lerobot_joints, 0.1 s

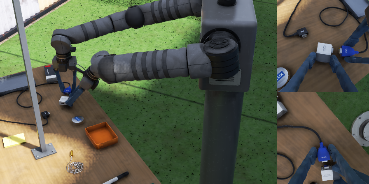R joints 70 14 -75 44 -141 100 88, 685 -162 40, 0 0 -100, -100 -1 0, 32. L joints 81 0 -114 75 -156 72 75, 648 -80 42, 61 -3 -79, -5 -100 0, 40. Camera 120 1527 1186, 12 -82 -56, -99 -13 -3
{"right_j1.pos": 70.3, "right_j2.pos": 13.5, "right_j3.pos": -75.5, "right_j4.pos": 44.1, "right_j5.pos": -140.9, "right_j6.pos": 99.8, "right_j7.pos": 88.2, "right_grip.pos": 26, "left_j1.pos": 80.6, "left_j2.pos": 0.0, "left_j3.pos": -114.1, "left_j4.pos": 74.6, "left_j5.pos": -155.9, "left_j6.pos": 71.7, "left_j7.pos": 75.2, "left_grip.pos": 32}

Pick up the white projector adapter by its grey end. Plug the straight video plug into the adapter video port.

{"right_j1.pos": 69.9, "right_j2.pos": 13.2, "right_j3.pos": -75.3, "right_j4.pos": 44.0, "right_j5.pos": -141.4, "right_j6.pos": 99.5, "right_j7.pos": 91.5, "right_grip.pos": 0, "left_j1.pos": 81.1, "left_j2.pos": -1.4, "left_j3.pos": -115.3, "left_j4.pos": 72.7, "left_j5.pos": -154.1, "left_j6.pos": 70.2, "left_j7.pos": 75.7, "left_grip.pos": 24}
